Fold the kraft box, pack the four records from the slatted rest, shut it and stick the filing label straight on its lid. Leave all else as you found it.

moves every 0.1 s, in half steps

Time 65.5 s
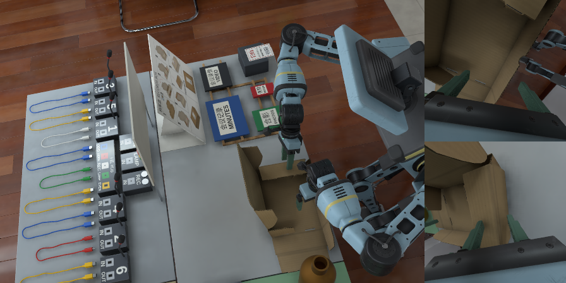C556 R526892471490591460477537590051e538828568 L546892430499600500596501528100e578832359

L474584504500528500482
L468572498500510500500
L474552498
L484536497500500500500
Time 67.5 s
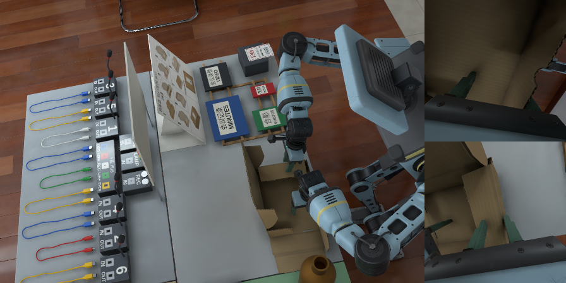C556 R526892468482598489487509599038e535820549 L540909430497600500599503515083e575841362

hold
R500510506500498496510 L498510498
R501510510492496494514 L498516498500500498493
R499516510478494493500 L496518498
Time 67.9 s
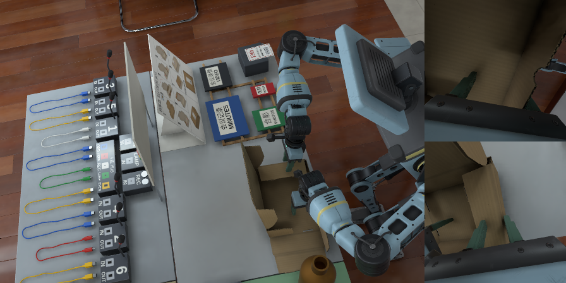C556 R526892469484597483485514598038e535821552 L539909430497600500599503515077e575841362

R500520506466492492500 L494518498
R500522502468492494500e508534559
R500520496476494497500e508526539
hold
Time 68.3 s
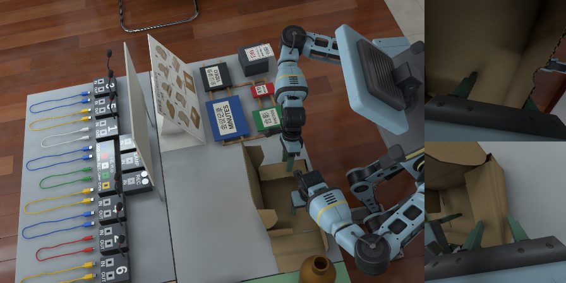C556 R526893469488592462482536591052e537828565 L539909430497600500599503515077e575841362

R500512498498498498500
hold
hold
R498510506 L494518498500500498494
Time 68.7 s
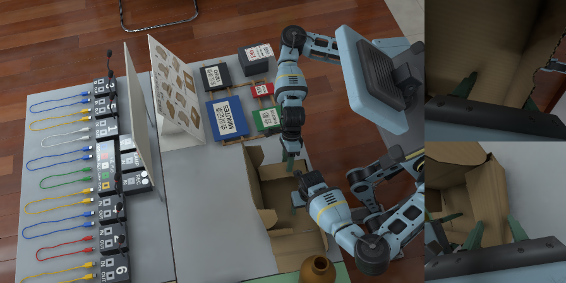C556 R526894469488591461481537591052e537829566 L539909430497600500599503515077e575841362

R497510510 L492518498
L492518498
hold
R500510506
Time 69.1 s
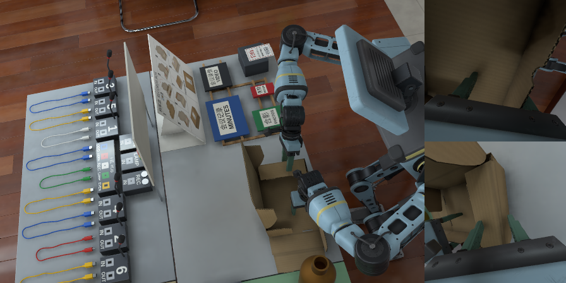C556 R526893470488591460481537591053e538829567 L539909430497600500599503514075e575841362

L494518498500498498507
hold
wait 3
R500512504
R500516502506500498500
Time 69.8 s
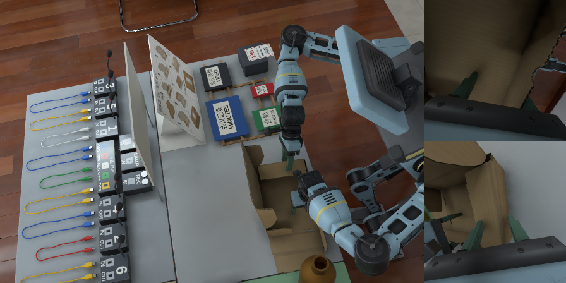C556 R526894470488591460482537591053e538829567 L539909430497600500599503514075e575841362

R502520500508500498500
R502524500508500498500
R502526500508500498500
R504526498510500499496
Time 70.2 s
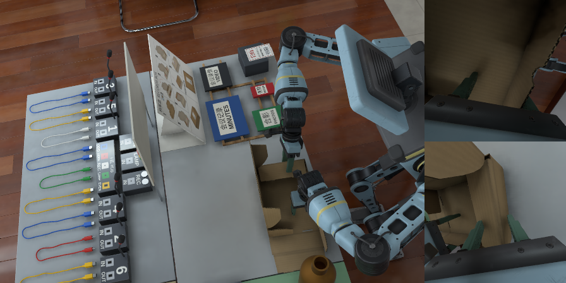C556 R526895470488592463483535592052e537829565 L539909430497600500599503514075e575841362

R504526498512500501500
R502532502516500499500
R502536502516500499495
R502540502518500499500
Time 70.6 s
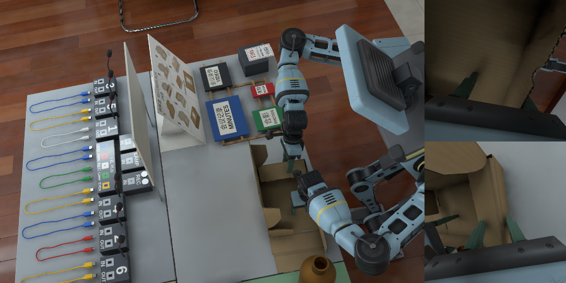C556 R526895469486594467483530594045e536828562 L539909430497600500599503514075e575841362

R502544506522502499500
R494504498500500500500 L494504498500500500500
R494504498
L496504500
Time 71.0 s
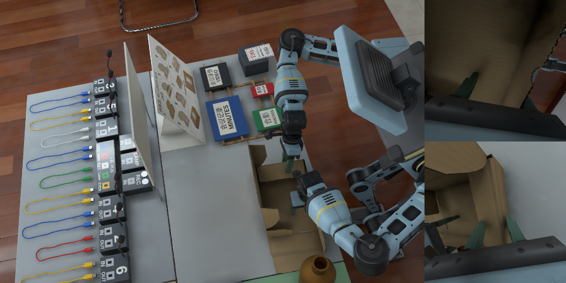C556 R525895469486593467483531594044e536828562 L538909430497600499599503514073e575841362

hold
hold
hold
R502508506498500498500 L498510500
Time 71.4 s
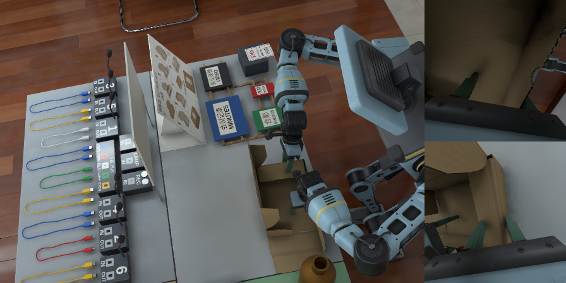C556 R525895469486593467483530594044e536828562 L538909430497600500599503514072e575841362

R501508510494500496500 L496514500
R499508510 L496516500
L496514500
L498502500
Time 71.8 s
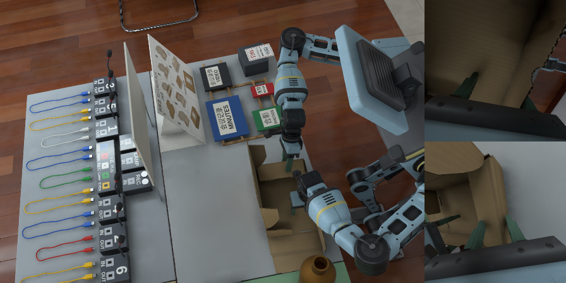C556 R525895469487592464484534593044e537829564 L538909430497600500599503514072e575841362

L498486500500500498510
L502464500500500498508
R502506506 L504442500500498500500
L504416494502488500495e511456489
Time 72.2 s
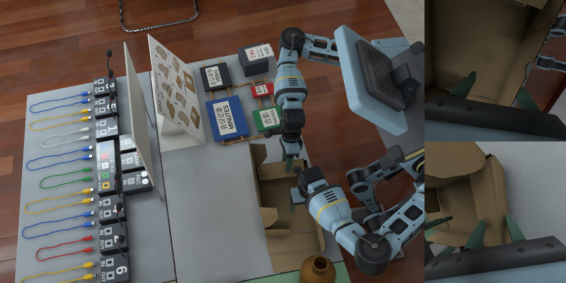C556 R525895470487592464484534593044e537829565 L539900430497600500599503515077e575838361

L503400486506472500486e521448479
L496420472512446503500e534464468
L490456459516422505491e545486457
R500506502 L487480455517412509500e547502457
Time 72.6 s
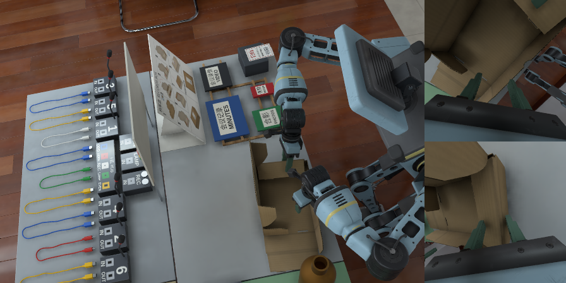C556 R525895470487592464484534593045e537829565 L537886423492599507581502558057e582831355

L483488457517410513492e544506463
L474496458513410519500e538504470
L468506462511412523492e527504480
L466512462511412525500e519508487
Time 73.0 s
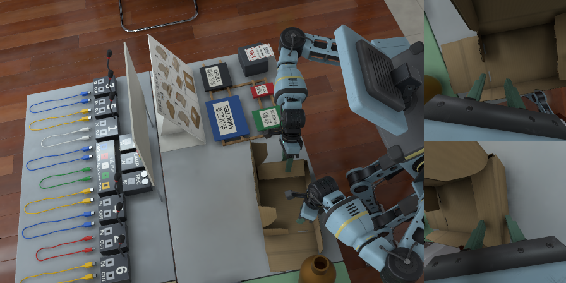C556 R525896470488592464484534593044e537830565 L531885414473596505527503596041e591832348

L464516464509416525497e508514492
L466532474505442518500e496518502
L473546486503470510500
L482532493502488504500
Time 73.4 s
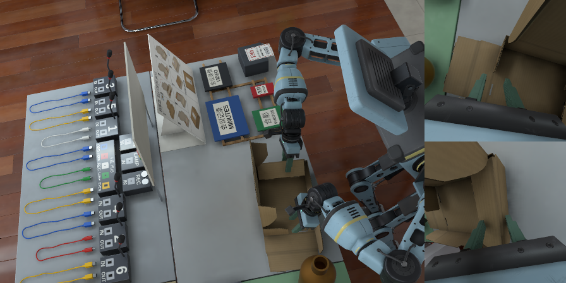C556 R525896470488593464484534593044e537829565 L525893409462592496489500599038e591836347

hold
hold
hold
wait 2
L502500502
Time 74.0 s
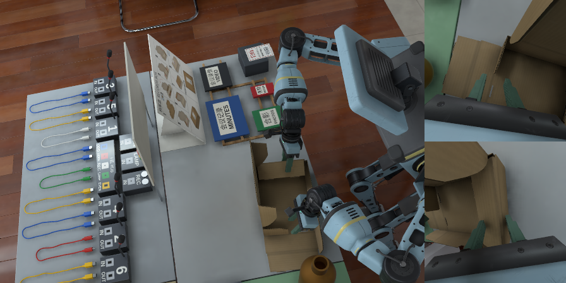C556 R525896470488593464484534593044e537829565 L525893408462592496489500599038e591836348

hold
hold
hold
L484514501500504500497
L468530502500508500500
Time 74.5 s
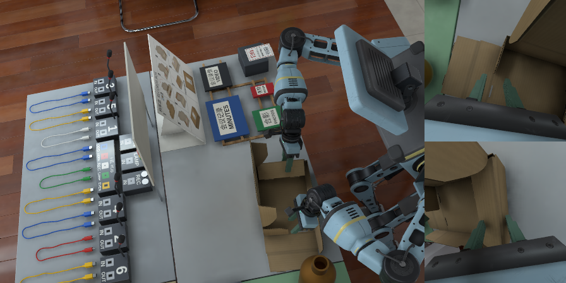C556 R525896470488593464484534593044e537829565 L524894409462592496490500599035e590837348

L464544504500508500494
L466550502
L474546500500502500495
L482534499
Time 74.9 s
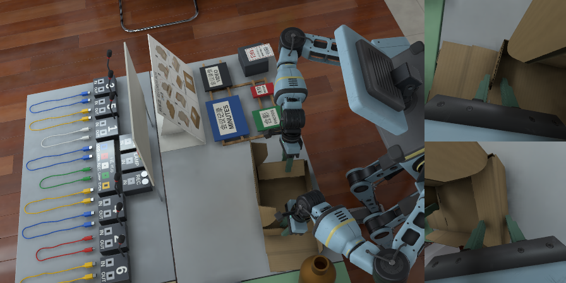C556 R525896470488593464484534593044e537829565 L517904409462592498494500600024e586842351

L492518500
hold
hold
L500500500500500500493
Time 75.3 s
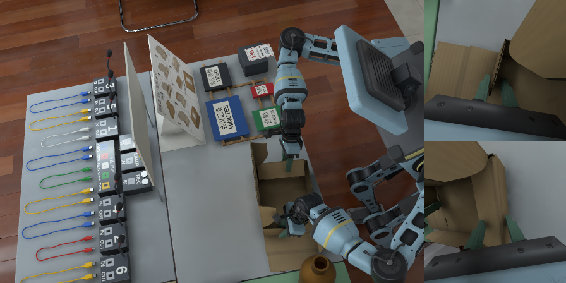C556 R525896470488593464484534593044e537829565 L516906409462592498494500600024e586843351

hold
L500500500500500500493
hold
hold
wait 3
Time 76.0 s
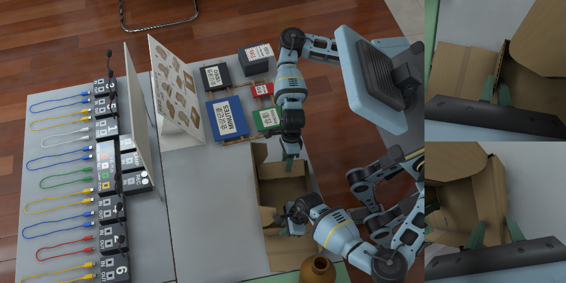C556 R525896470488593464484534593044e537829565 L516906409462592498494500600010e586843351

L500502500500500500503
hold
L500500500500500500495
hold
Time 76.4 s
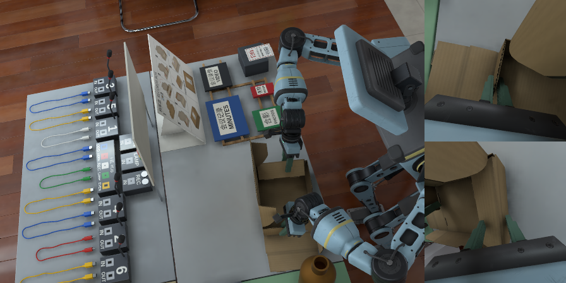C556 R525896470488593464484534593044e537829565 L516906409462592498494500600006e586843351

hold
hold
L498500500500500500497
Le498490500
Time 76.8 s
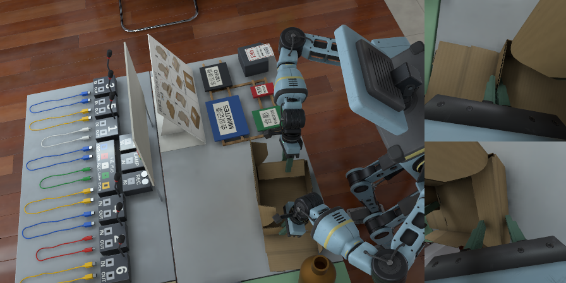C556 R525896470488593464484533593044e537829565 L516906409462592498494500600003e586843351

hold
hold
R500502502500500500503 L500502502500500500497
R500500502500506500500 L504508502
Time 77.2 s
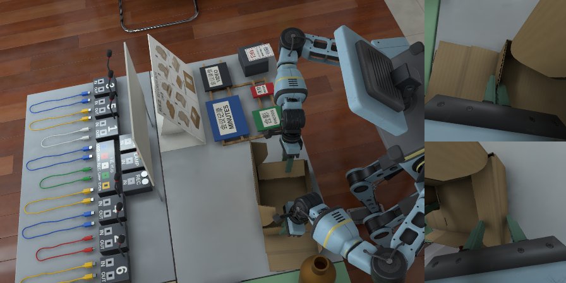C556 R525896470488593464484534593047e537830565 L515906409462592498494500600002e585842352

R500498504498510500500 L506516502
R498494502498508500500 L508524502
R498490502 L508530500
R498488500 L508532500
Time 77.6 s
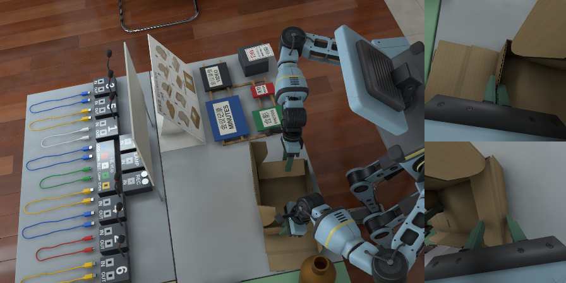C556 R526894470486592464489535593047e537830565 L516907409458591497493500600003e586843351

R498490500e502484502
R496494500e500486498 L506526500
Re500496498
hold
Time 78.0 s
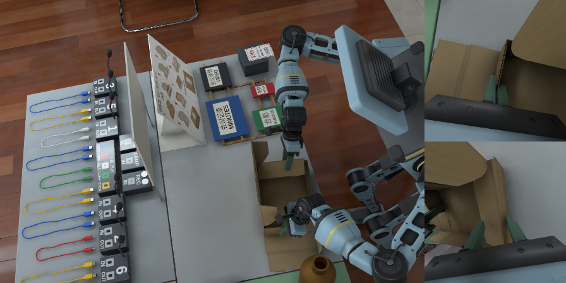C556 R525893470486592464489535593047e537828565 L516907409459591497493500600002e586843351

hold
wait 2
R498506500
R500510498502500500500
R500514498
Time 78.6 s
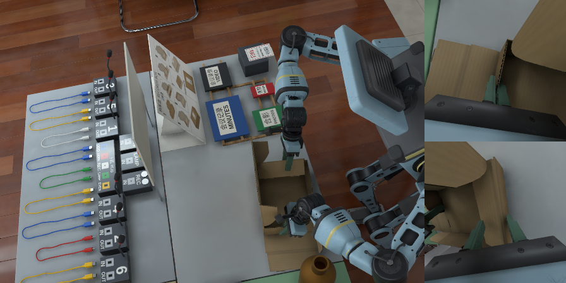C556 R526894470486592464489534593047e537828565 L516908409459591497493500600002e586843351

R498514498
R498512498502500500500
R498512498
R500514498506502498500
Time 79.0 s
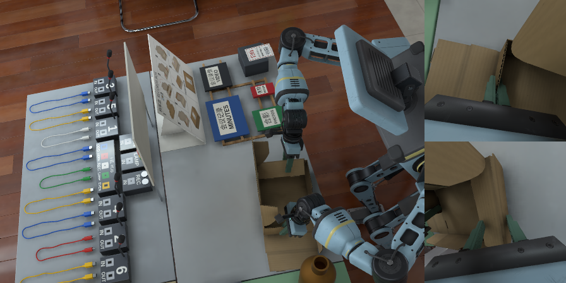C556 R526896470486593465489533594047e537829564 L516908409459591497493500600002e586843351

R500516500508502498500
R500516498510500501500
R498516500510502501495
R498516502512502501500
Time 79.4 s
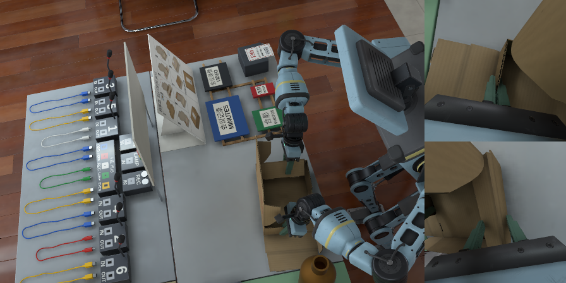C556 R526899470485595471490528596045e536829560 L516908409459591497493500600002e586844351

R498518504516502501500
R500520502516502501497
R500522504514502499500
R500520504510502499500
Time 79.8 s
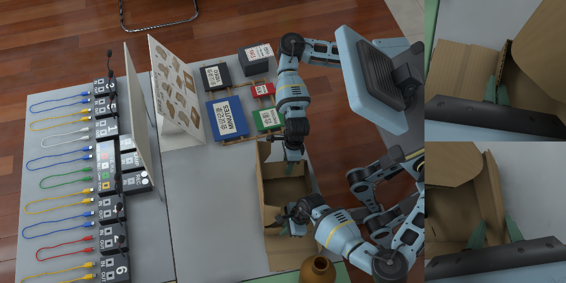C556 R526900470484597480491519598041e535827555 L516908409459591497493500600002e586844351

hold
hold
hold
R502522506528504500497
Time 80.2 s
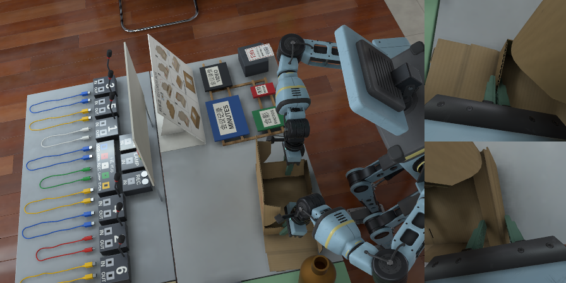C556 R526901470484597481492518598041e534828554 L516908409459591497493500600002e586844351

R503530510550508501487e494480403
R503532510542506503500
R504536508524502501490
R503538516516502499490
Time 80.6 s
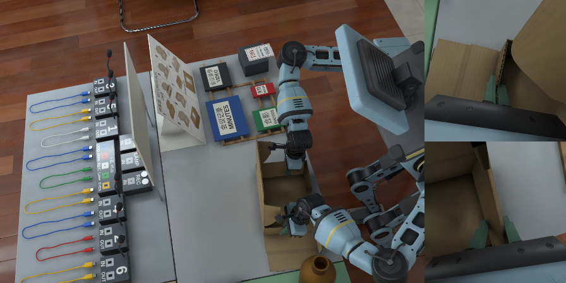C556 R526902471482598505495494600034e534824541 L516908409459591497493500600002e586843351

R503538520516502499490
R503534522512502499490
R503528520506500498490
R503520514500498496490 L504522500500502494500
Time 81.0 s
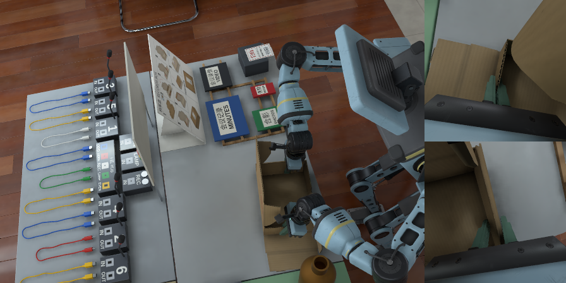C556 R526904473481598507496493600024e534825542 L516908409459591497493500600002e586843351

R504512506498498496490
R504508506500500498490
R502506504504500498490
R500506502506500498493
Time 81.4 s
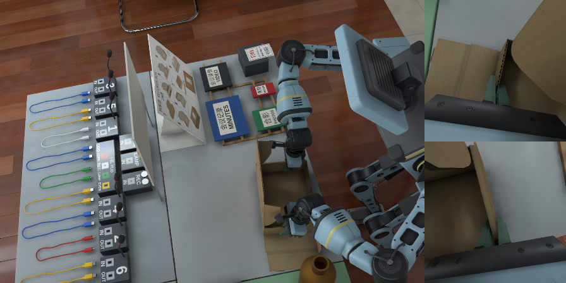C556 R526905474482598503495496600011e534825545 L516908409459591498494500600002e586843351

R500504500504500498494
R500502500506498498524
R499492514527492484500
R496476530550482471540
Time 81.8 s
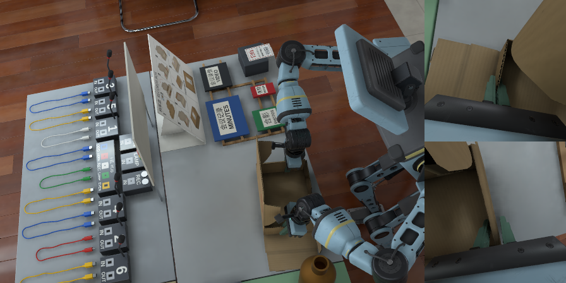C556 R526904475487599510492489599029e533825543 L516908409459591498494500600002e586843351

R494466530561470482531
R491470521562458502536e514468403
R485474509553438515500
R482476501539418518500
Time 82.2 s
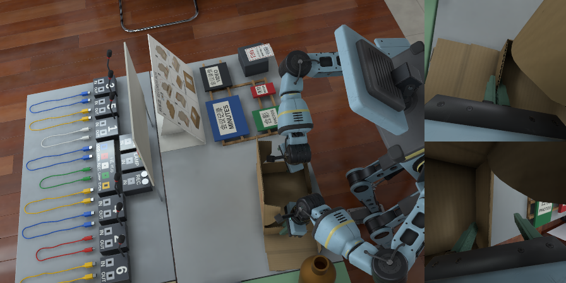C556 R524897479479587545463450579081e536819525 L516908410459591498494499600002e586843351

R482486493523406515500e513462487
R485494487511402509500e507464516
R489500483504402500500e501472542
R493504484500408494500e498480560
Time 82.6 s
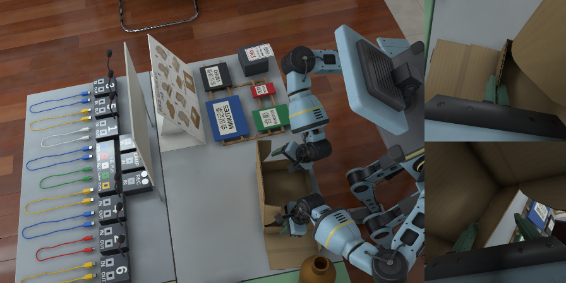C556 R521895475445580524427440533081e538812527 L516908410459591500495498600002e586843351

R496510494499440488500e497492556
R496516504499476480500
R498526508501496480500
R500534508501500486500
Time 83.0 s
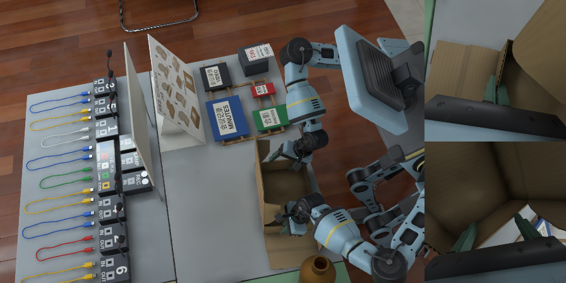C556 R520897474449585508416448514080e537813535 L516908410460591498495500600002e586843351

R502538508
R502544506
R502546504503500488500
hold
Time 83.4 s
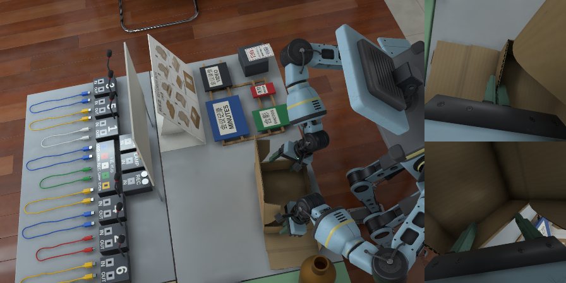C556 R520898474446584508417446513083e536814534 L516908410460591499495500600002e586843351

R502544502
hold
hold
R502528508
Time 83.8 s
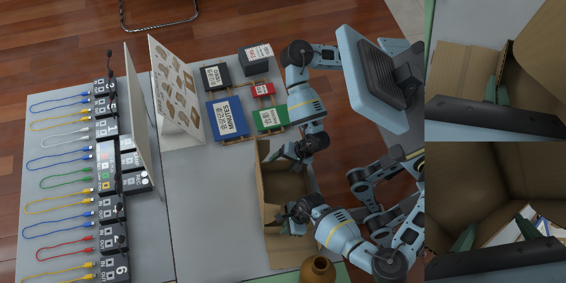C556 R520898474445583509418445513083e536814534 L516908410460591498495500600002e586843351

R501516512
R501516516
R501522518
R501532516
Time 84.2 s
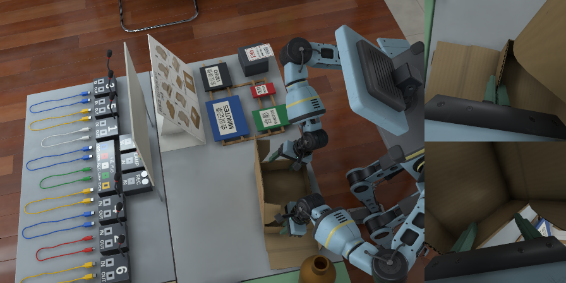C556 R520898474448585507416448512081e536813536 L516908410460592499496499600002e586843351

R501544512
R502550508e494520492
R502552506e495522490
R502552504e492528498
